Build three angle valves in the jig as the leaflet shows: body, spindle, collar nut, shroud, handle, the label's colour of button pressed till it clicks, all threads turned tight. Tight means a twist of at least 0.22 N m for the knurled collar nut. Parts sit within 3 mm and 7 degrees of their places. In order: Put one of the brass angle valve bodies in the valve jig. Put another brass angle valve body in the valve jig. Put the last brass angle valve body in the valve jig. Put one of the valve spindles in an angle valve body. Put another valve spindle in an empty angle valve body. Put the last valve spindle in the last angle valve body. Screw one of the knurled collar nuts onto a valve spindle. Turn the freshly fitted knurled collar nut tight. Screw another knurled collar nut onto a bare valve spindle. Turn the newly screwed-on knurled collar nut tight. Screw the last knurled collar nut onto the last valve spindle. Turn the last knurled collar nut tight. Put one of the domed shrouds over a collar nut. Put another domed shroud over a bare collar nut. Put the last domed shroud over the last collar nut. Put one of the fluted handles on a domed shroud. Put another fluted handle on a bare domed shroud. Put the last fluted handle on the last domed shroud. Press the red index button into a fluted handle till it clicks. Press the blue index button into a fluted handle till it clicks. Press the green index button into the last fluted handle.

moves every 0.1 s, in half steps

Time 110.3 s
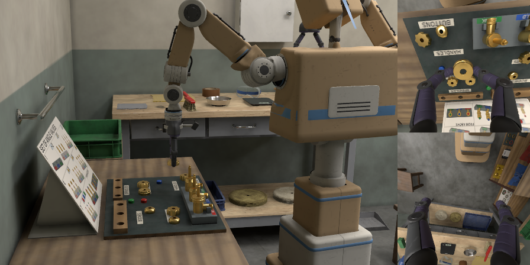C513 R619543778500600500405500470126t500426646i500574647e657487731 L482624656499600500523500403035t500525645i500474646e498500658

L544454413501386498500e542462454
L546464407501384498500e538472453
L546472406500384500500e534480452
L549482404500386500500e528490450
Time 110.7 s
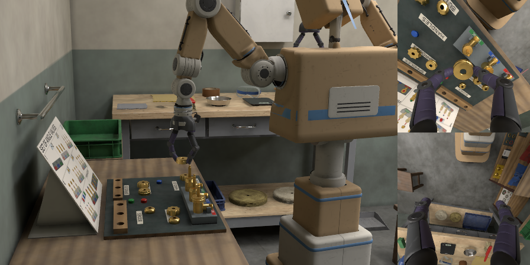C513 R619543778500600500405500470126t500426646i500574647e656488731 L491617637499600501588501452035t500525645i500474646e507493647

L549490404501388498500
L545504411499394497500e498514466
L538516426498406499500e469530490
L523524455498434499500e463534497
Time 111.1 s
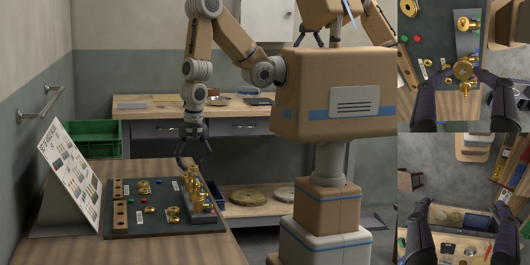C513 R619543778500600500405500470126t500426646i500574647e656488731 L499620620500600500597500523035t500525645i500474646e507496640

L510524482498458499500
L506516495500476500500
L504508499500488500500
L503502499
